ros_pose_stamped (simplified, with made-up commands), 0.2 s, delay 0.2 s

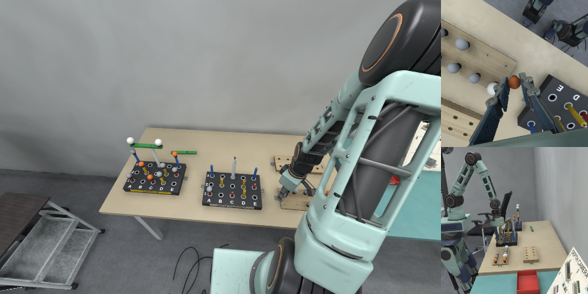R 352 -108 79, 0 0 -100, -70 72 0, 23. Base. Camera -1 140 758, 67 5 -74, 7 -100 0
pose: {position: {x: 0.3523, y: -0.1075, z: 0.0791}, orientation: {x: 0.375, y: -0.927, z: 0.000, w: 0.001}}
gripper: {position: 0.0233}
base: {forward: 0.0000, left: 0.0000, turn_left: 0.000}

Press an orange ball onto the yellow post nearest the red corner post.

pose: {position: {x: 0.3706, y: -0.0237, z: 0.1201}, orientation: {x: 0.376, y: -0.927, z: -0.001, w: 0.002}}
gripper: {position: 0.0000}
base: {forward: -0.0001, left: 0.0002, turn_left: 0.000}
